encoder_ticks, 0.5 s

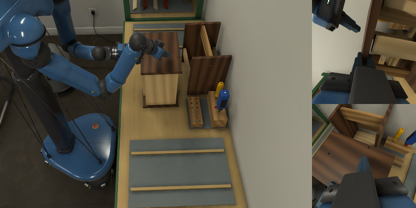R joints -14 31 120 16 -108 -11, 599 -28 327, 57 41 -72, 59 -81 0, 0. L joints -45 -12 131 -66 -51 -37, 484 35 280, 100 0 2, 2 0 -100, 16. Torso joints 715. Base. Camera 527 -1026 1278, 1 59 -80, 100 -2 0
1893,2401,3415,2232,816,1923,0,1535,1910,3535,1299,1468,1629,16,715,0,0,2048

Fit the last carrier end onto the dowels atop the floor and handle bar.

1884,2392,3389,2217,822,1915,0,1536,1909,3533,1296,1471,1632,0,715,0,0,2048
